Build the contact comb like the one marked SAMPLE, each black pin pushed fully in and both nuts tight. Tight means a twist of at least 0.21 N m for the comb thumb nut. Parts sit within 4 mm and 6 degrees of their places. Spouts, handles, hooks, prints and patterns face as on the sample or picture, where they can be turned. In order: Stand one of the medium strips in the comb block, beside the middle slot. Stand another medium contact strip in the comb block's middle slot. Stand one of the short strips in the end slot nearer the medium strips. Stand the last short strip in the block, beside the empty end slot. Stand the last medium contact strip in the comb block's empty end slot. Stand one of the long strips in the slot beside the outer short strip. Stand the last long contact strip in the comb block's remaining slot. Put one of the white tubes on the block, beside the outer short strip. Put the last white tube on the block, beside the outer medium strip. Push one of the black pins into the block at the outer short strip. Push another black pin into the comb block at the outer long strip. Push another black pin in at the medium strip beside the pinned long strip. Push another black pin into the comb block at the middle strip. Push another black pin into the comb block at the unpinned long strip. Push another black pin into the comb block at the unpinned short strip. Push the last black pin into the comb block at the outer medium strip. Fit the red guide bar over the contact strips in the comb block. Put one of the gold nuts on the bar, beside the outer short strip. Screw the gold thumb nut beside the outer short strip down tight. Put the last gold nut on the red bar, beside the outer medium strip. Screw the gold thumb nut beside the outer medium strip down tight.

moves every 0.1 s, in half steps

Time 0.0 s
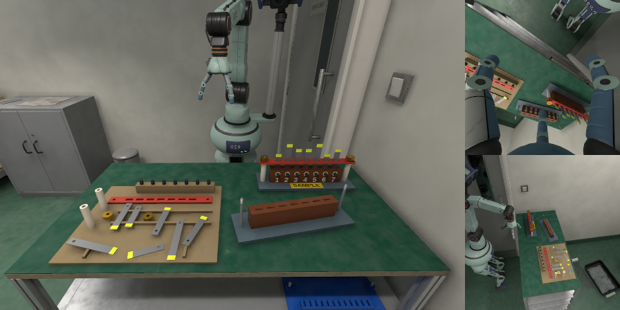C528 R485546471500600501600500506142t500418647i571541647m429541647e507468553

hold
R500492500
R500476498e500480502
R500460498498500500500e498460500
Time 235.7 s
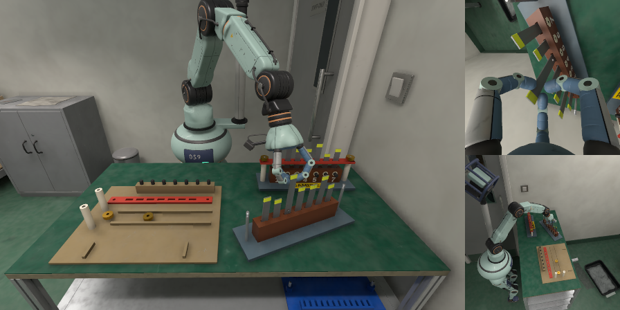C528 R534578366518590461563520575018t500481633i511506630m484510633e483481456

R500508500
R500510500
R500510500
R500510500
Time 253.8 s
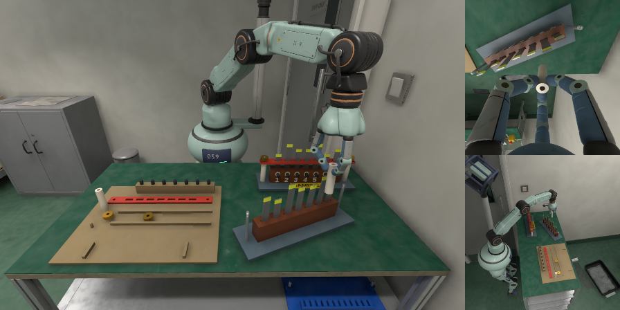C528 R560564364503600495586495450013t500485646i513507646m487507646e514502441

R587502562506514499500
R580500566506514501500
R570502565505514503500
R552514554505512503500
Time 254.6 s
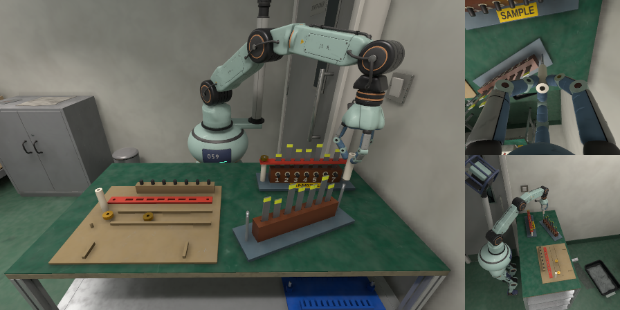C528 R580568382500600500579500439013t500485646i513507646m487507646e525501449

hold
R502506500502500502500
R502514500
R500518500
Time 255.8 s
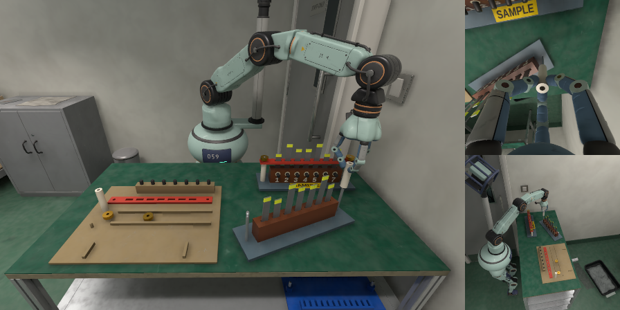C528 R580575382500600501579501439013t500485646i513507646m487507646e526503448

Ri486489491m514491492
hold
hold
R500510500500500502500
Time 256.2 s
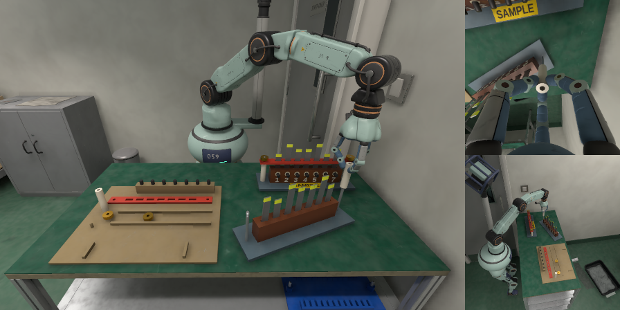C528 R580575381500600501579501439014t500485646i513507646m487507646e526503448

R500524500
R500538502
R500548500
R498558500
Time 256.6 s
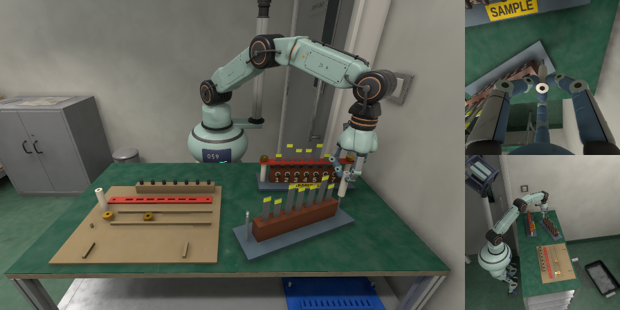C528 R580584381499600501579502439014t500485646i513507646m487507646e527505447

R498560500
R500556502
R498546502
R498534502
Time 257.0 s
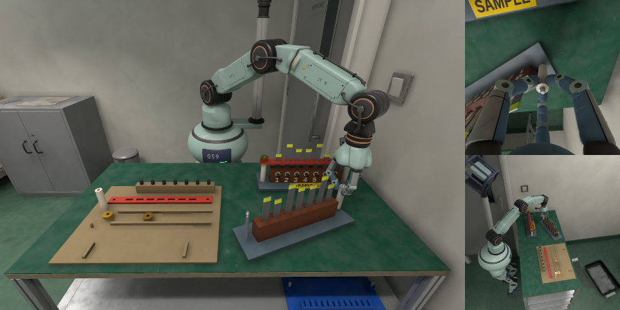C528 R580596381499600501579501439014t500485646i513507646m487508646e528509446

R498522502
R498512502
R498508502
Ri485490491m513489491
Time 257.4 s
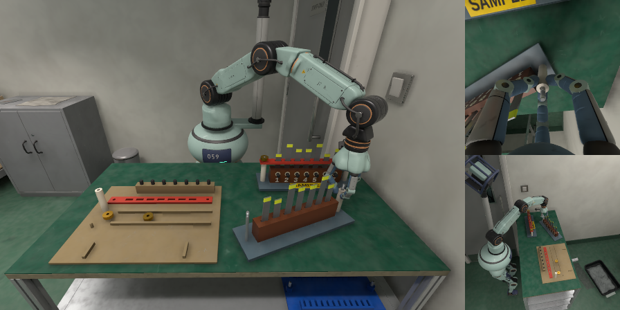C528 R580598381499600501579501439014t500485646i513507646m487507646e528510445

hold
hold
Rt500506497i493495496m507495496
Rt500499500i500499500m501500500
Rt500498500i502501500m499501500
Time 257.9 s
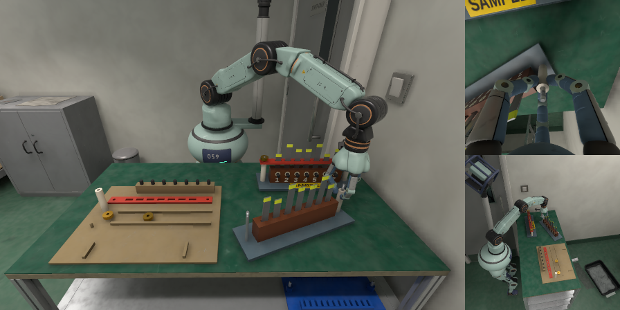C528 R580598381499600501579501439016t500484646i514508646m486508647e528510445

Rt500496500i504501500m497502500
Rt500493500i506503500m493503500
Ri507503500m493504500
Ri504503500m495503500
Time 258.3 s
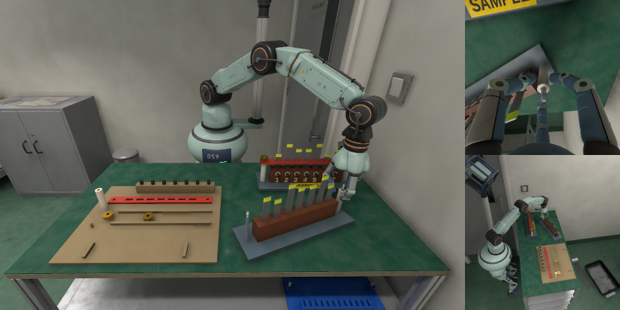C528 R580598382499600501579501439030t500478646i520511646m480511646e528510445

Rt500498500m498501500
R502494500
R502482500
R500464500500500498500
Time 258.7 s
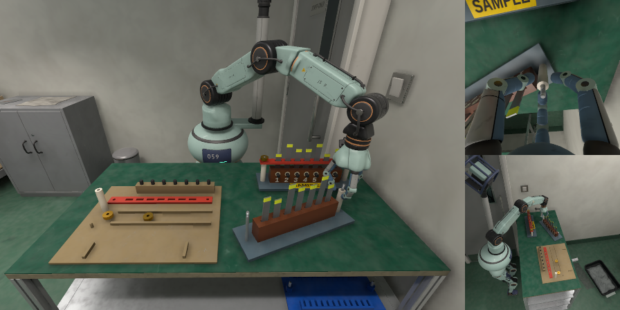C528 R580596382499600501579501439032t500476646i521512646m479512646e528509445

R500442502495498497500
R492424512491492493500
R477414522490488489500
R450422527494488491500
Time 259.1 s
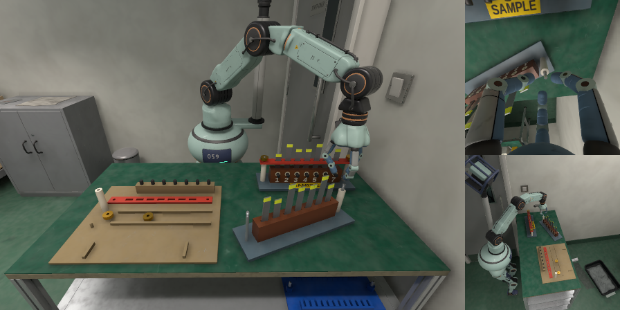C528 R577579385505600495583493444032t500476646i521512646m479512646e522496451

R417450524505490495500
R398478519516492501500
R391494514523496504500
R391502514527496506500t500499500
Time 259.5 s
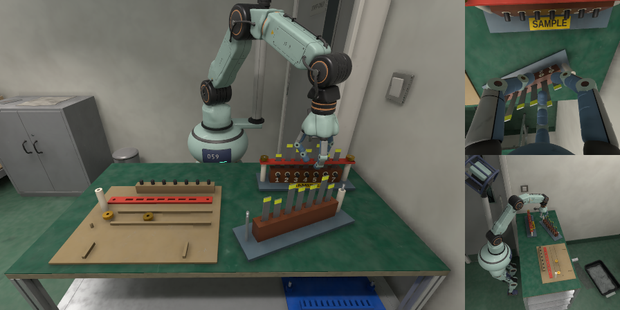C528 R554574389505600507585499448032t500476646i521512646m479512646e510484455

R391506512531496505500
R390506508529496501500
R389506504526494500500
R389504502524492498500
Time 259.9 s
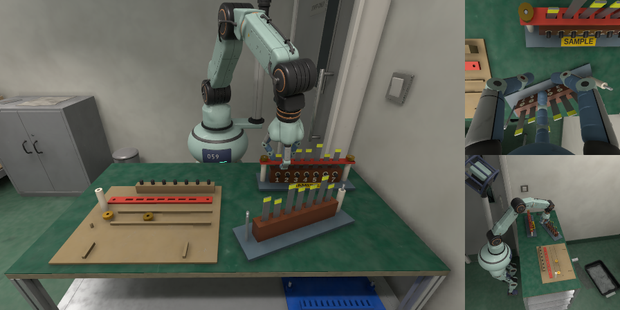C528 R530575392505596527587509452033t500476646i521512646m479512646e500484451

R390506498519490495500
R388506494513490494500
R391506490507488495500
R389508488501488496500
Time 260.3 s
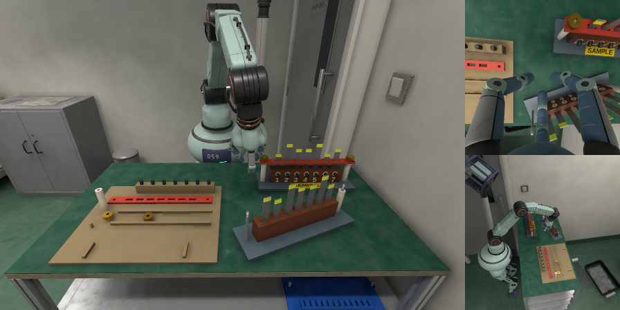C528 R506576390507593536592508461033t500476646i521512646m479512646e489485447

R391510488497488496500
R391508490495486497500
R391508490494486499500
R391508492492486499500
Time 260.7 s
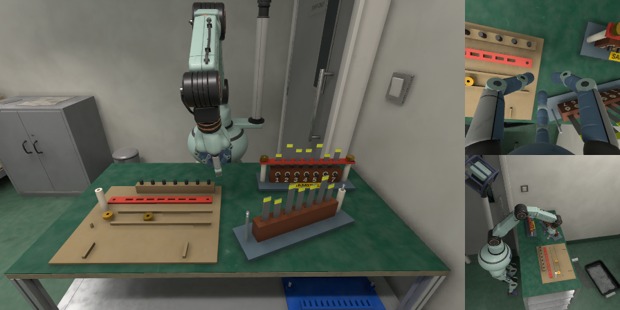C528 R482579388506594533595504470033t500476646i521512646m479512646e479484446

R390506496490486500500
R392506496490486500500
R392506498490486502500
R390510498490486502500
